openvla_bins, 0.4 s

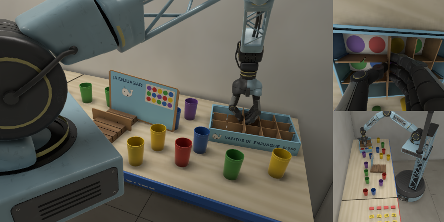R 324 25 1052, 5 89 45, 97 6 -22, 0, tips 0 -12 175, 30 9 177, 0 10 177, -30 10 177. Base. Camera 584, 5 -87 -49

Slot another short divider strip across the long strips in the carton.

128 138 134 128 128 128 0 128 128 128 128 128 128 128 128 128 128 128 129 128 128 128
